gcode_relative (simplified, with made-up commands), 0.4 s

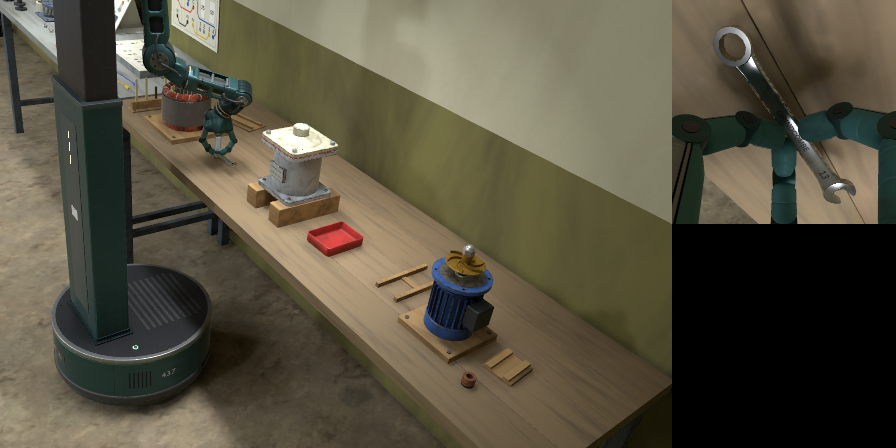R 274 -41 32, -2 0 -100, 52 -86 -1, 8, tips 0 -8 137, 18 10 137, -7 4 137. Base. Camera -741 -1737 986, 59 63 -51, 78 -62 13

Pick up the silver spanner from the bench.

G91 G1 X-0.2 Y-0.1 Z7.8 A0.1 B-0.4 C0.0 S0.0
